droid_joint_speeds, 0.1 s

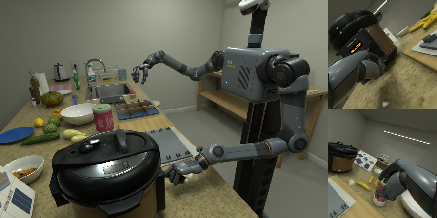R joints 0 59 22 113 95 -60 -7, 556 -366 321, 28 46 -84, 85 30 44, 27, tips 17 25 124, 25 68 125, 6 68 125, -13 40 67. L joints -10 16 -19 99 -33 -25 49, 575 221 31, 51 1 -86, -86 -1 -51, 0, tips 35 -77 94, 29 -106 123, 6 -40 65, -13 -38 59. Torso joints 807. Base. Camera 778 748 598, -29 -87 -39, -94 33 -2

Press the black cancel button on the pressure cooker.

[0.02, 0.00, -0.02, -0.02, 0.00, 0.00, 0.00, 0.72, 0.000, 0.000, 0.000, 0.000, 0.000, 0.000, 0.000, 0.000, 0.000, 0.000, 0.000, 0.000, 0.06, 0.00, 0.00, -0.06, 0.03, 0.00, 0.00, 1.00, 0.000, 0.000, 0.000, 0.000, 0.000, 0.000, 0.000, 0.000, 0.000, 0.000, 0.000, 0.000, 0.000, 0.000, 0.000, 0.00]
